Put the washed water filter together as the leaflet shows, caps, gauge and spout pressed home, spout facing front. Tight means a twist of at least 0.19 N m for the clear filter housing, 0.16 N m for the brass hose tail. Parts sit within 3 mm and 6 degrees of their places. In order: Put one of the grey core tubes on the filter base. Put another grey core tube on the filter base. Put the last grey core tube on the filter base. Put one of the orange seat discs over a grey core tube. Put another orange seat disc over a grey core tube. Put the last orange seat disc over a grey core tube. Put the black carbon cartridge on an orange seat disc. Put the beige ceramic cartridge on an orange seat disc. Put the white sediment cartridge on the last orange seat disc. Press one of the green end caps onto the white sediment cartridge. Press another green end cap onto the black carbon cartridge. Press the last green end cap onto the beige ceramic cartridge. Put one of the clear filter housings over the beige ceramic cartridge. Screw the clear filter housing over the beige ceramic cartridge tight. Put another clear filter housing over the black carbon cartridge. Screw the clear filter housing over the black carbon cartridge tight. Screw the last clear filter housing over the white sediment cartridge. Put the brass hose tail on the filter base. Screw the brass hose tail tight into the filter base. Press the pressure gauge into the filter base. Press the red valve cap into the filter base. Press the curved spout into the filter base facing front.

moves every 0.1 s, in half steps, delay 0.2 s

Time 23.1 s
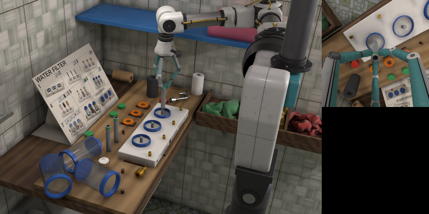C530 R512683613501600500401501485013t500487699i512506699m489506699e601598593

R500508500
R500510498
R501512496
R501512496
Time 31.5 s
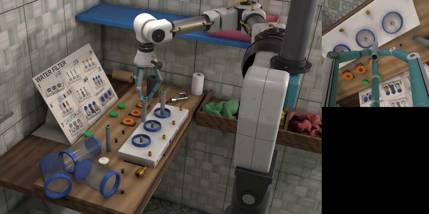C530 R497682584500600500401500485014t500485699i511506699m490506699e589600594

R514500504
R506500501t500509497i492492496
hold
hold
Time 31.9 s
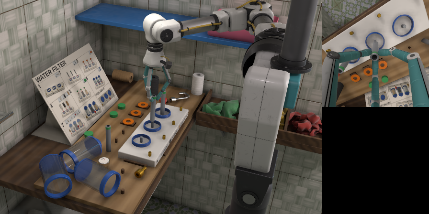C530 R502683586500600500401500485014t500485699i511506699m490506699e592600594

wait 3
R501498496
R501502496
R501506496
R501510496
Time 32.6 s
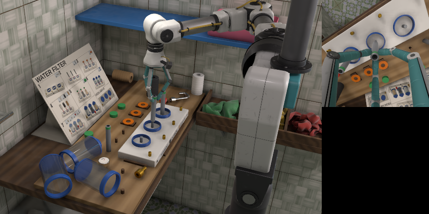C530 R502683587501600500401501485014t500485699i512506699m490506699e592600594

R502512498
R502512498
R502510498i490492496m508494497
R501510496
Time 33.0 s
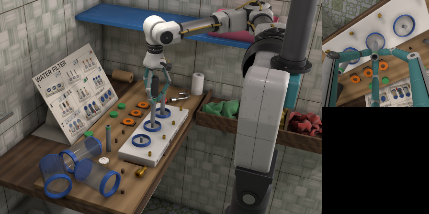C530 R502685586501600500401501485014t500485699i512506699m490506699e592601594

R501510496
R501510496
R500510498
R500510498500500498500
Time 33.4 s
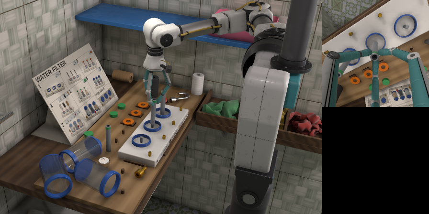C530 R502688586501600500401501485014t500485699i512506699m490506699e592601594

R498510498
R498510498499500496500
R498510498
hold
